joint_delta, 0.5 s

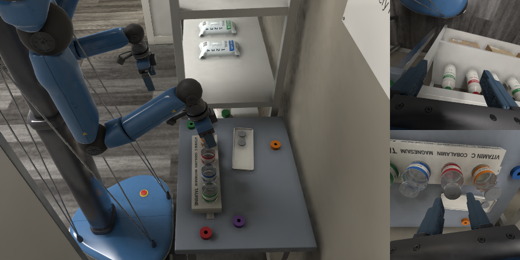R joints -9 -4 123 1 -104 -3, 436 -157 137, 25 5 -97, -21 98 0, 41. L joints 7 -41 140 1 -91 -7, 222 229 93, 15 0 -99, 0 100 0, 94. Torso joints 833. Base. Camera 390 -888 962, 0 68 -73, 100 -5 -4

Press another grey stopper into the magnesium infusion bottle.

R491583397541512351500 L500499500500501500500 B500500500
